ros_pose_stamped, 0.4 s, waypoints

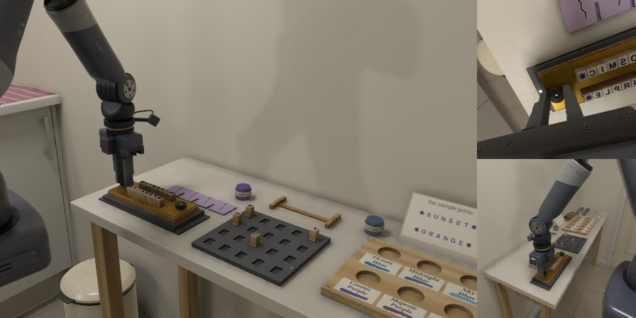R 428 115 48, 0 -1 -100, 7 -100 1, 24. Camera -95 -801 493, 66 66 -36, 71 -70 1
pose: {position: {x: 0.4279, y: 0.1148, z: 0.0482}, orientation: {x: 0.999, y: 0.035, z: 0.000, w: 0.003}}
gripper: {position: 0.0239}

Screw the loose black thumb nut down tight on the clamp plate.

pose: {position: {x: 0.4277, y: 0.1154, z: 0.0478}, orientation: {x: 0.921, y: -0.389, z: 0.002, w: 0.001}}
gripper: {position: 0.0193}
